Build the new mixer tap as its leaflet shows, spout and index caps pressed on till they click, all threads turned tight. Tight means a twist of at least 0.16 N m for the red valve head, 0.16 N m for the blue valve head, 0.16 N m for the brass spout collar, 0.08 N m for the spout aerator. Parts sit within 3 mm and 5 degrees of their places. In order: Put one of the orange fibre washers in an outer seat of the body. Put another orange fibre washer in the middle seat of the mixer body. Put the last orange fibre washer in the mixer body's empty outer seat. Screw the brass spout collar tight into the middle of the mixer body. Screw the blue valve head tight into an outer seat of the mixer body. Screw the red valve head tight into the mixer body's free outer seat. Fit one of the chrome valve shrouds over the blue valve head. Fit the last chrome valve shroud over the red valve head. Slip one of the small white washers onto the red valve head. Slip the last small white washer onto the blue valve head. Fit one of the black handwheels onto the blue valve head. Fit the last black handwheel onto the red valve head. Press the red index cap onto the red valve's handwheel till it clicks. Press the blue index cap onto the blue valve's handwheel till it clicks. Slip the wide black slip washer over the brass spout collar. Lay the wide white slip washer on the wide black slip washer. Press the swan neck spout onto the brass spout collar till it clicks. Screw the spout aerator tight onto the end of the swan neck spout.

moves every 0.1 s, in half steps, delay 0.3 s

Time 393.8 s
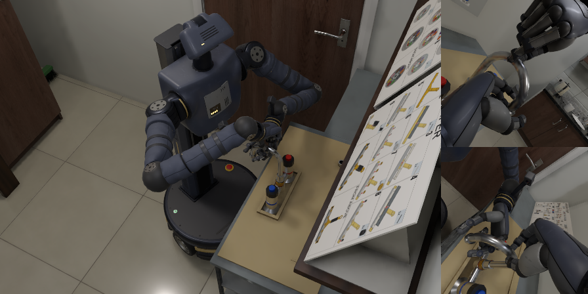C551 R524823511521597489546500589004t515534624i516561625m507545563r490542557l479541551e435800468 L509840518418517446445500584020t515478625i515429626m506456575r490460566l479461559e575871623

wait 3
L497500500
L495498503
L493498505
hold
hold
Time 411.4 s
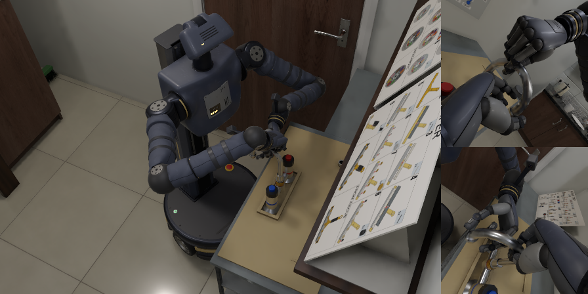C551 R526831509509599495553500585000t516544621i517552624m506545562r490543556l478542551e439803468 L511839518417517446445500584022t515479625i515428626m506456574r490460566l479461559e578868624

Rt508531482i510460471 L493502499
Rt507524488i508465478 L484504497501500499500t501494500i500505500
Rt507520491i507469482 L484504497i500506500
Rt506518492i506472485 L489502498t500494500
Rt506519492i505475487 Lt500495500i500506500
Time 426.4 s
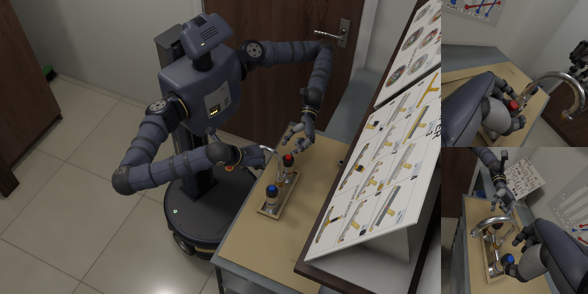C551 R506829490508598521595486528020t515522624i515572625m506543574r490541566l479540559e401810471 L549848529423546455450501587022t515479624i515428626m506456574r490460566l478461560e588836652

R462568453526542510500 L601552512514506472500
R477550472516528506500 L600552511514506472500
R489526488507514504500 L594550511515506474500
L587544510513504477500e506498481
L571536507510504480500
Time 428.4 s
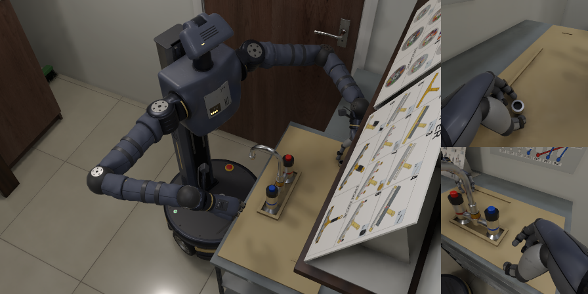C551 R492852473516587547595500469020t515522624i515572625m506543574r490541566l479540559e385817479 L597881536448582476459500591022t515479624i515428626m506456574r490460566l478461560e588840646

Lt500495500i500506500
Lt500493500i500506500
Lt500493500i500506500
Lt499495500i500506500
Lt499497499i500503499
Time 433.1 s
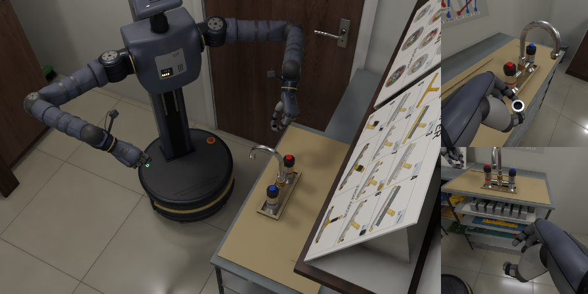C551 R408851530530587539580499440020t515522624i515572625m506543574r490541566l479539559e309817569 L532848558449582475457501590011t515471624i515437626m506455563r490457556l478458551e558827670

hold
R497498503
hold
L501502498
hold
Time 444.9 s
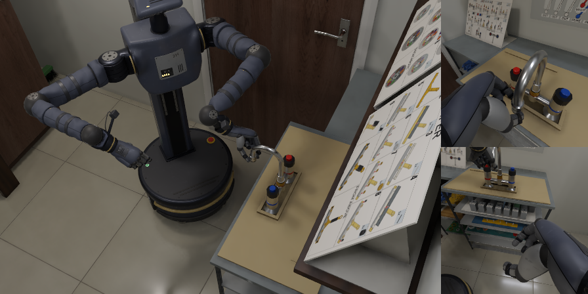C551 R409852529530587540580500440020t515522624i515572625m506543574r490541566l479539559e309817569 L509845519532582452417500445010t514471624i516436625m506456563r490459557l479460552e513800596

L498498499500476500500t500499500i500501500r501501500l500501500
Lt499501500i500499500
Lt499503500i500498500r500501500
L501500503t499504500i500497500
Li500496500
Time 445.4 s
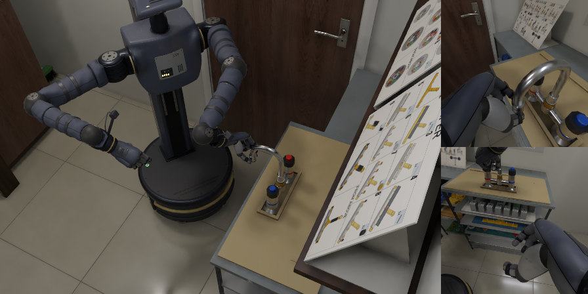C551 R409852529530587540580500440020t515522624i515572625m506543574r490541566l479539559e309817569 L509845519546582467441500419012t514472624i516435626m506456563r491459557l478460552e496802589

hold
Lt501501500i500498500m500501504r500500502l500500503
Lt501501500m500501507r500499505l501501503
L503498499m500501509r500500505
Li500499500l501501505
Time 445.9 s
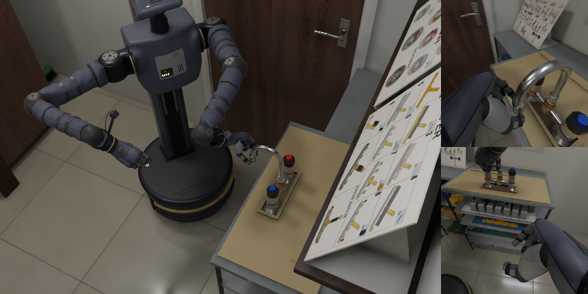C551 R409852529530587540580500440020t515522624i515572625m506543574r490541566l479539559e309817569 L509845519546582466441500420017t514476624i516431626m506456565r490460558l478460553e496802589

Li499499500m500500502r500500502
Lm500500502r500500502
hold
L500500500498504499500r500500502l500500501
L502500501498524499500m500499501r500500502
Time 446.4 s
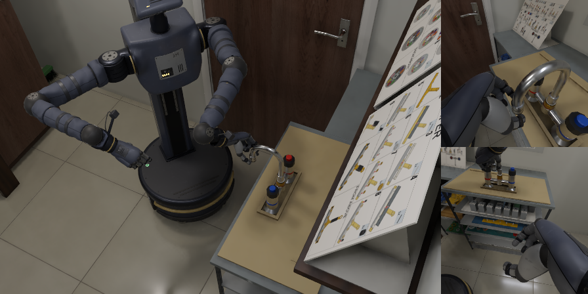C551 R409852529530587540580500440020t515522624i515572625m506543574r490541566l479539559e309817569 L509845519546582466441500420018t514476624i515429626m506457572r490459563l479461558e496802589

L507500505500548500500m500499501
L510498508500562500500
L510500506501576503500
L509500504502592501500
L509500504500602500500
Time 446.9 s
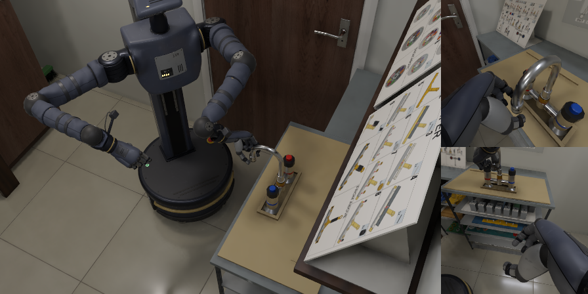C551 R409852529530587540580500440020t515522624i515572625m506543574r490541566l479539559e309817569 L510845519534582453419500441019t514476624i515429626m506457574r491460565l479461559e510797595

L510500502500604500500
L511500500500604500500
L510500498501604503500t500499500i500503500e580524594
L509500495501590503500t500495500i500506500e553516572
L507500494500572500500e529508545
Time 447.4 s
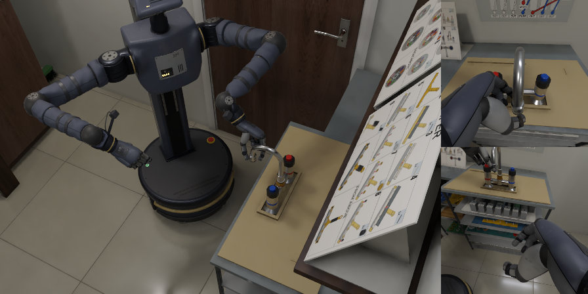C551 R409851529530587540580500440020t515522624i515572625m506543574r490541566l479539559e309817569 L511845519484582445404500529019t514476624i515429626m506456574r491460566l479461559e539797619

L503500493500562500500i500506500e516510524
L503500493499552502500t500496500i500506500e512516514
L504500495497530501500t500496500i500501499
Lt501496499i501505498
Lt501490497i502509497m500500497r500500498l500499498
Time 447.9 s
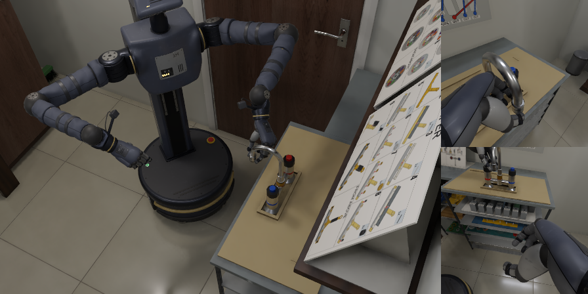C551 R409852529530587540580500440020t515522624i515572625m506543574r490541566l479539559e309817569 L511845518453582468444499583012t515472624i515435626m506456574r491460566l479461559e547800630

L499500502500492500500t501485495i502514496r500500497l501500497
L498500504502468501500m500500497e498504495
L496500505502446501500m500500497r499500497l501499497e497522486
L496500505500436500500i502514496m500500497r499500497l501500498e490524472
L493500506500422500500m500500497l500500498
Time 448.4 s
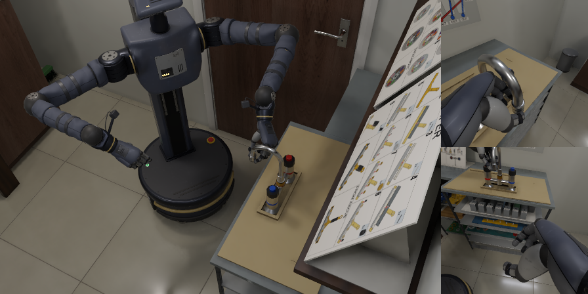C551 R409852529530587540580500440020t515522624i515572625m506543574r490541566l479539559e309817569 L511845519454582466439499579009t515471624i515437625m506456571r491460563l479461557e548801630

L491500505500406500500m500500497r500499497l500500498e443480422
L490498504501396498500e419476403
L488498502501394498500i502513496m500500497r500499497l500499498e398482395
L487500499500394500500e385488400
L490500498500396500500m500500497r500499498l500499498e376504407
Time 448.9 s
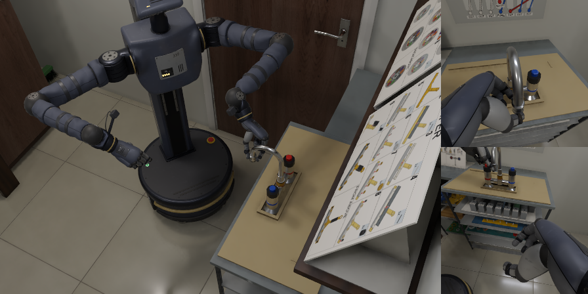C551 R409852529530587540580500440020t515522624i515572625m506543574r490541566l479539559e309817569 L510845519492582443401499514010t514472624i515438625m506456567r490459559l479460554e537801614

L491500496501410498500e385518426
L493500497503426499500e397516446
L494502498502436501500t503487497i502512496m500499499r500499499e395504456
L496500498500454500500t502494499i501506499e416498474
Lt499500500i500499500m500500501r500501500
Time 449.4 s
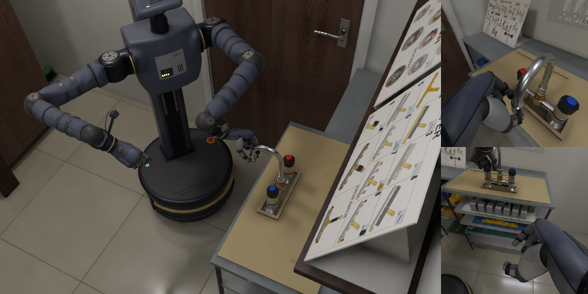C551 R409852529530587540580500440020t515522624i515572625m506543574r490541566l479539559e309817569 L510845519539582457426500433010t514471624i515437625m507456564r490458557l478459551e507802592

L502498501499514502500t499502500i500498500m500501501r500501501
L507500503499542502500t499503500i500498500
L508500506500558500500t499504500i500497500
L508500506500570500500t500504500i500495500m500500502r500501502l500501501
L509498504500586500500t501504500m500500506r500502503l500501505
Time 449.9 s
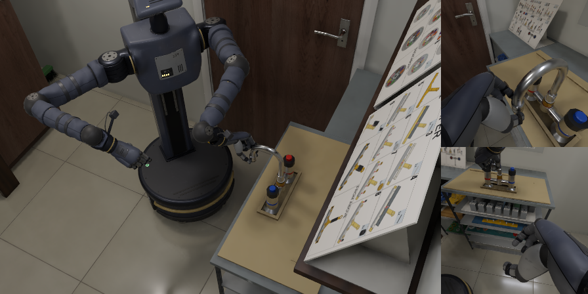C551 R409852529530587540580500440020t515522624i515572625m506543574r490541566l479539559e309817569 L510845519539582457426500433014t514474624i515435626m507456564r490459557l478459551e503799591

L509498504500598500500t501501500r500501506
L512500503499602502500m500500506
L513500501501604503500m500500505r500500503
L510500498502604501500m500501503r500500502l500500502e588522597
L507500494500598500500t501496501i500506500m500500503r500500503l501501504e564522581
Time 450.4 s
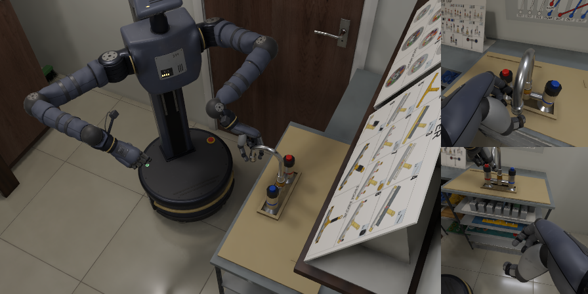C551 R409852529530587540580500440020t515522624i515572625m506543574r490541566l479539559e309817569 L510845519499582442400500502019t514477624i515430626m507456570r490460562l478460556e532795611

L506500496500580500500l501501503e539512557
L506500496499566502500t501496500i500506500
L505500493499558502500t500494500i500506500
L505500493497538501500t500494500i500502500e506508507
L502498496498516499500t500498499i500504499e500498500
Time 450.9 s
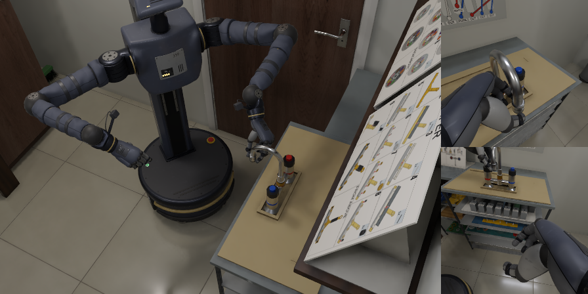C551 R409852529530587540580500440020t515522624i515572625m506543574r490541566l479539559e309817569 L511845519455582465437499578012t515473625i515434626m507456575r490460566l479461559e547799630

Lt500492497i501508497m500500498r500500499l500500499
L500502500500498500500t501487496i502513496m500500497r500500497l500500497
L499502502500478500500t501485495i503515495l501500497e501506498
L496500505502454501500t501485496m500500497r500500497e498518488
L494500504500442500500t501485496i502514496m500500497r500500497l501499497e494524478
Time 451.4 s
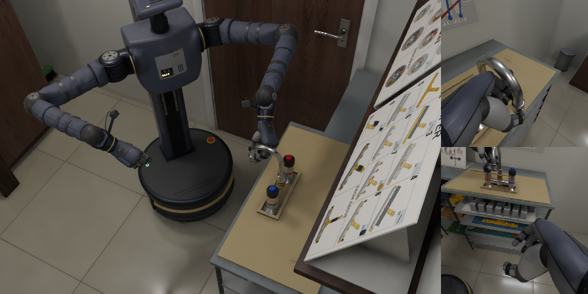C551 R409852529530587540580500440020t515522624i515572625m506543574r490541566l479539559e309817569 L511845518452582469445500584010t515472624i515437625m507456573r490460564l479461558e548800631

L494500504500432500500m500500497
L491500505500414500500m500500497r500500497
L490500504501400498500t503485496m500500497r500500497l500500498
L488500502501394498500e408480397
L487500499501394498500t503485496m500500497r499499498l500500498e388480395
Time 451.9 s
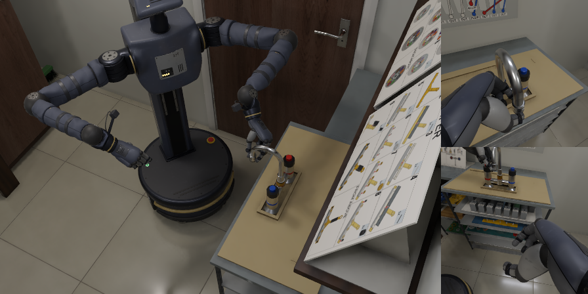C551 R409851529530587540580500440020t515522624i515572625m506543574r490541566l479539559e309817569 L511845519475582448409499542010t514472624i516437626m507456569r491460560l479460554e543803622

L488500497501394498500e376494401
L491500496501402498500m500500497r499499498l500499499e377512414
L493500495503418499500e391522435
L495502496502432501500e397512451
L494502498502442501500t503490498i501510497m500499499r500499500e398498464
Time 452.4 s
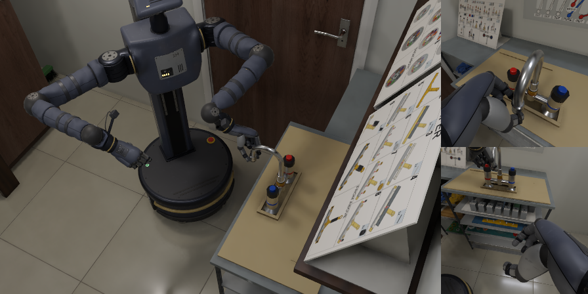C551 R409852529530587540580500440020t515522624i515572625m506543574r490541566l479539559e309817569 L510845519529582450413500450010t514471624i515437626m507456565r490459558l479460552e516801597

L496498498500466500500t501497499i501503499m500500501r500500501
Lt499501500i500499500m500500501
L502500501t499503500i500498500
Lt500504500i500497500
L500500500500500500500t500504500i500495500
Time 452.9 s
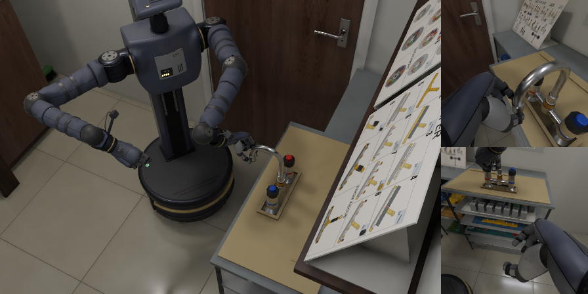C551 R409852529530587540580500440020t515522624i515572625m506543574r490541566l479539559e309817569 L509845519546582466441500419011t514472624i516436626m507456564r490459557l479459552e497802589

Lt501504500i500495500m500500502r500500502l500501504
Lt501501500m499500506r500499504l500501503
L502500501500506500500r500501506
L503500503500530500500m499500506r500501504l501501504
L505498504500552500500t501500500m500500502r500501503e585480535
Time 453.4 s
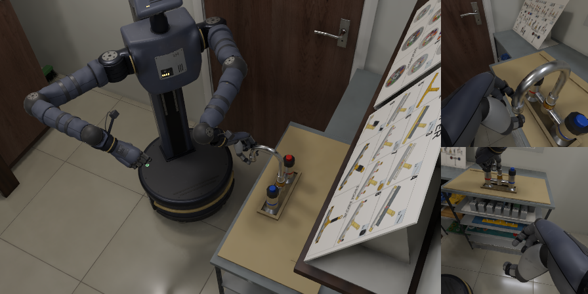C551 R409852529530587540580500440020t515522624i515572625m506543574r490541566l479539559e309817569 L509845519546582466441500420019t514477624i515430626m507456567r490459560l478460554e496802589

L508498506500564500500m500500502r500500502l500500504
L511500505499580502500m500500502r500500502l500500502
L511500505500594500500e613470582
L509500504500602500500m500500502e611478594
L510500502502604501500e606498600
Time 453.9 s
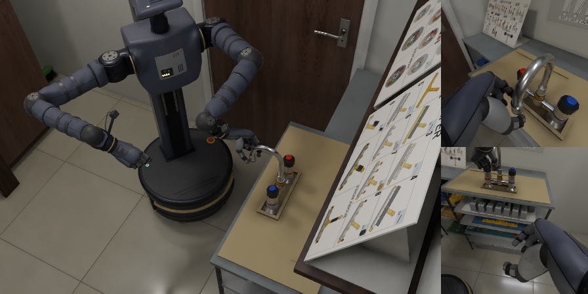C551 R409852529530587540580500440020t515522624i515572625m506543574r490541566l479539559e309817569 L510845519524582448409500458019t515477624i515429626m506456572r490460565l478461559e517797599

L509500499502604501500e595516600
L508500497500602500500t500497500i500505499e575524590
L509502495500586500500t500496500i500507499e550516568
L507500494499570502500t500496500e528510542
L503498493499562502500t500496500i500504500
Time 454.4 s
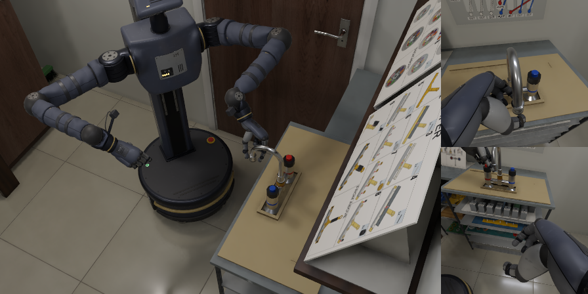C551 R409851529530587540580500440020t515522624i515572625m506543574r490541566l479539559e309817569 L510845519472582451413500550018t515476624i515430626m506456574r490460566l479461559e543797624

L503498493499548502500t500496500i500499500
L503500497500524500500
L503500499500508500500t500497499i500503499
L500500500500500500500t501492498i501509498m500500498r500499498l500499498
L499502502500486500500t501487496i502514496m500500497r500500497l501500497
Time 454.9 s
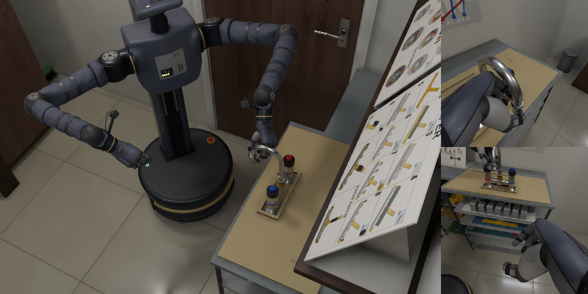C551 R409852529530587540580500440020t515522624i515572625m506543574r490541566l479539559e309817569 L511845518451582470447500585012t515472625i516434625m506456574r490460566l479461559e548801630

L498502504500462500500t501487496m500500497e498504495
L496500505500444500500t501486496m500500497r500500497l501499498e496524483
L496500505500434500500m500500497r500500497l501500498
L493500506500418500500t501487497m500500497l500500498
L491500505500402500500m500500497r500500497l500500498
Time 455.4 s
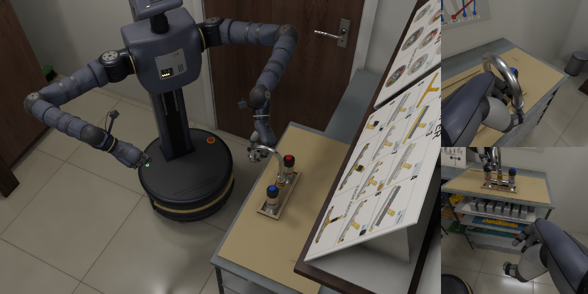C551 R409852529530587540580500440020t515522624i515572625m506543574r490541566l479539559e309817569 L511845519460582459428500570009t515471624i516437625m506456571r490460562l479461556e547803629

L488500502500396500500
L489500500501396498500m500500497r500499497l500499498e396484396
L490500498503396499500e381488401
L490500498502398501500t502487496m500500497l500499498e378506413
L491500496500412500500
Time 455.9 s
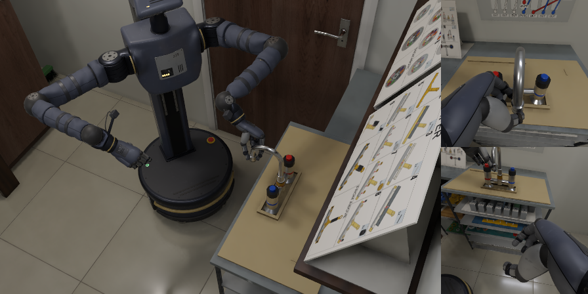C551 R409851529530587540580500440020t515522624i515572625m506543574r490541566l479539559e309817569 L510845519511582443402500481010t515471624i516437625m506456566r490460558l479460553e530800607

L493500497500428500500m500499498r500499499l500499499e397516446
L494502498502438501500t503489497i501511497e393502460
L496498498500460500500t501496499i500505499
Lt499500500i500499500m500501501r500501501l500501500
L504500502500520500500t499502500i500499500m500501501
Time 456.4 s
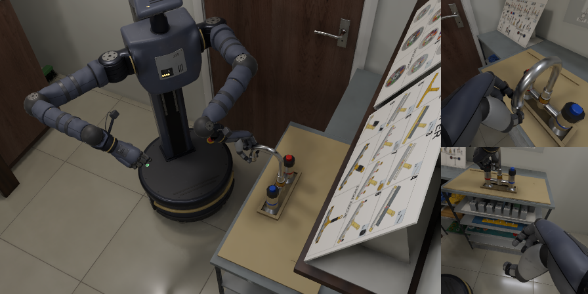C551 R409852529530587540580500440020t515522624i515572625m506543574r490541566l479539559e309817569 L509845519545582465439500421010t516471624i516436625m506455563r490459557l478458551e500802590

L507500505500548500500t499503500i500497500
L508500508500560500500t499504500
L508498506500572500500
L510500502499588502500
L512500503501600503500t500502500i500499500m500500504r500500503l500500503
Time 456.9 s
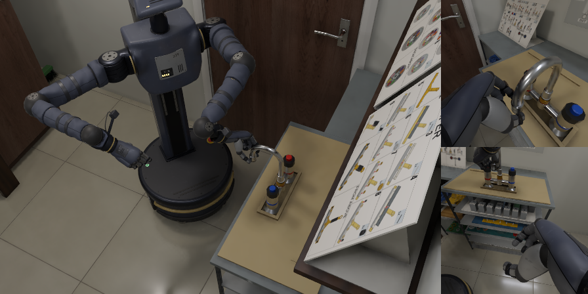C551 R409851529530587540580500440020t515522624i515572625m506543574r490541566l479539559e309817569 L510845519535582454421500439014t515474624i516433625m506456564r490460558l478460552e509798594

L512500503502604501500i500498500m500500506r500501504l501501503e611492598
L511500500500604500500t501501500m500501507l501501506e599504602
L510500498500604500500m500500506r499499504e585520598
L509500495500594500500t500495500i499504500m500500505r499499505l500500505e562522580
L507500494499576502500t500496500i499504500l500500503e535510551
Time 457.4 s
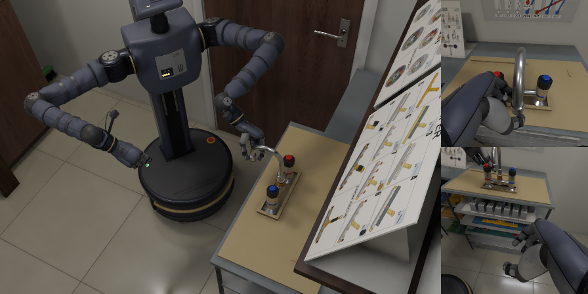C551 R409852529530587540580500440020t515522624i515572625m506543574r490541566l479539559e309817569 L510845519481582447406500534018t515476624i516431625m506457570r491461561l479461556e538795617

L507500494499564502500t500496500
L505498493500556500500t500497500i500505500
L504498495500534500500t500497500
L503500497499514502500t500502500i500503500
Lt501495499i501504499l500500499
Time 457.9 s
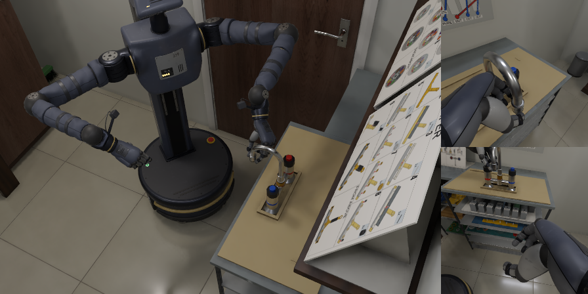C551 R409852529530587540580500440020t515522624i515572625m506543574r490541566l479539559e309817569 L511845519453582468443500582012t515473624i515434625m506457574r490460566l478461560e547800630

L499500502500494500500t501489497i502509497m500500497r500500497l500500497
L497502503501472498500t501484496i502513496l501500497e499500497
L496500505501450498500m500500497e496514488
L496500505500438500500i502513496m500500497r500500497l501499498e491520475
L494500504500424500500i502513496m500500497l501499498
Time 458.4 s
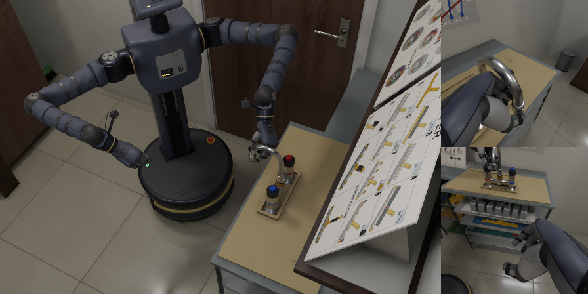C551 R409851529530587540580500440020t515522624i515572625m506543574r490541566l479540559e309817569 L511845518454582466441500580010t515472624i516437625m507457572r490460564l478461558e548801630

L490500504500406500500t502486496m500500497r500500497l500500498
L488500502498396499500m500500497r500499497l500500498e423480405
L487500499501394498500e402484397
L487500499501396498500t503486496m500500497r500499497l500499498e386486399
L489500495501396498500e375500405
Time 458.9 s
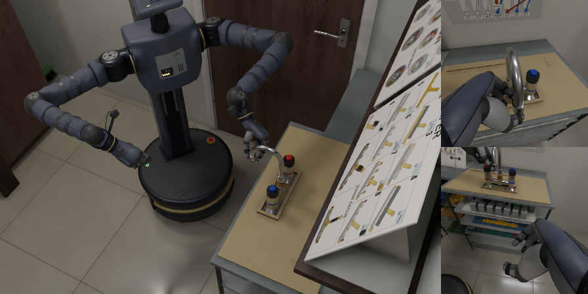C551 R409852529530587540580500440020t515522624i515572625m506543574r490541566l479539559e309817569 L510845519489582443401499517010t514471624i516437625m507456568r490460560l479460555e538801615

L491498496501406498500m500500497r500499498l500499498e381516420
L493500497502422501500e395520441
L495502496502432501500e393510455
L496500498500448500500t502492498i501507498e405498467
L498498499t500499500i500501500m500500501l500500501
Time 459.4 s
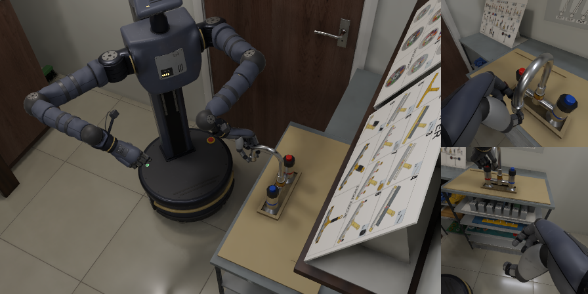C551 R409852529530587540580500440020t515522624i515572625m506543574r490541566l479539559e309817569 L509845519537582456424500435010t514471624i515436625m507456564r490458557l478459552e508802593

L500500500500494500500t499501500i500499500
L502500501500500500500t500503500i500498500
Lt500504500i500497500
L500500500i500496500r500501500
Lm500500501r500501501
